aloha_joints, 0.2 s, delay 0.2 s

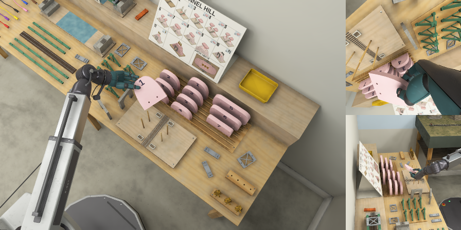R joints -32 90 159 -49 -74 -66, 721 201 208, 51 -85 -13, 35 34 -87, 9, tips 15 34 122, 21 60 122, 4 58 123, -12 57 119, -28 56 107. Torso joints 693. Base. Camera 381 -296 1386, 27 23 -93, 66 -76 0
[-0.557, 1.576, 0.159, -0.858, -1.296, -1.152, 0.10, 0.015, 0.034, 0.122, 0.021, 0.060, 0.122, 0.004, 0.058, 0.123, -0.012, 0.057, 0.119, -0.028, 0.056, 0.107, 0.693, 0.000, 0.000, 0.000]

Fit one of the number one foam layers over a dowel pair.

[-0.619, 1.576, 0.103, -0.828, -1.430, -1.606, 0.00, 0.016, 0.049, 0.116, 0.021, 0.053, 0.121, 0.005, 0.053, 0.121, -0.012, 0.057, 0.119, -0.028, 0.055, 0.108, 0.693, 0.000, 0.000, 0.000]
